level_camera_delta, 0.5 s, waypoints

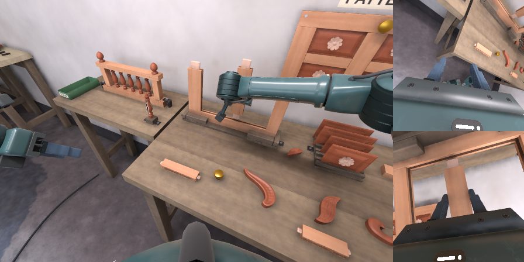R 158 338 553, 35 61 72, -90 0 44, 47. L -321 326 279, 44 79 44, 90 -35 -26, 58. Base. Head 0 42. Camera 501, 0 67 74, 100 0 0

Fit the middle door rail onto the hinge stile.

R501513499500499500490 L500500500 B500500500 E500499
